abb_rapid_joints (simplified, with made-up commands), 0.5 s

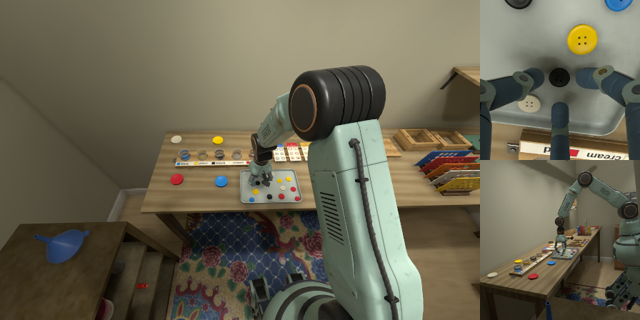R joints -8 37 105 -3 29 -55, 464 69 37, 1 0 -100, 42 91 0, 34, tips 0 -25 147, 22 12 146, -21 12 147. Torso joints 272. Base. Camera 47 201 734, 61 -7 -79, -12 -99 0
MoveAbsJ [-8.0,37.5,105.4,-2.7,28.9,-55.2], v10, fine, tool0;
g_MoveTo 33.6;
Set_thumb [0.0,-24.9,146.8];
Set_index [21.7,12.4,146.4];
Set_middle [-21.1,12.3,146.7];
Set_torso [271.5];
Set_base [0.0,0.0,0.0];

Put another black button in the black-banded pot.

MoveAbsJ [-7.8,40.0,104.7,-2.9,27.0,-55.2], v40, fine, tool0;
g_MoveTo 14.5;
Set_thumb [0.0,-13.0,146.9];
Set_index [14.3,8.6,146.4];
Set_middle [-12.5,7.7,146.8];
